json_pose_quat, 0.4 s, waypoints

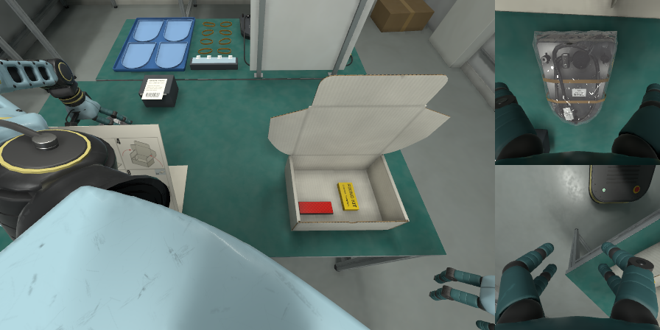R 330 -323 143, 0 0 -100, 0 100 0, 67, tips 18 -41 131, 19 42 132, -19 41 131, -19 -41 131. L 206 716 69, 0 -1 -100, -62 78 0, 112, tips 19 94 113, 19 -95 113, -19 -92 114, -19 95 113. Base. Head 35 60. Camera 105 39 645, 41 29 -87, 57 -82 0
{"right": {"position": [0.330, -0.323, 0.143], "rotation": [0.000, 0.001, 1.000, -0.001], "gripper": 0.067, "thumb": [0.018, -0.041, 0.131], "index": [0.019, 0.042, 0.132], "middle": [-0.019, 0.041, 0.131], "ring": [-0.019, -0.041, 0.131]}, "left": {"position": [0.206, 0.716, 0.069], "rotation": [0.002, 0.330, -0.944, 0.003], "gripper": 0.112, "thumb": [0.019, 0.094, 0.113], "index": [0.019, -0.095, 0.113], "middle": [-0.019, -0.092, 0.114], "ring": [-0.019, 0.095, 0.113]}, "base": [0.000, 0.000, 0.000], "head": [0.611, 1.048]}

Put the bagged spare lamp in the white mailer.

{"right": {"position": [0.331, -0.322, 0.143], "thumb": [0.018, -0.042, 0.130], "index": [0.019, 0.041, 0.132], "ring": [-0.019, -0.042, 0.131]}, "left": {"position": [0.210, 0.717, 0.022], "rotation": [-0.001, 0.334, -0.943, 0.002], "middle": [-0.019, -0.094, 0.113], "ring": [-0.019, 0.094, 0.113]}}
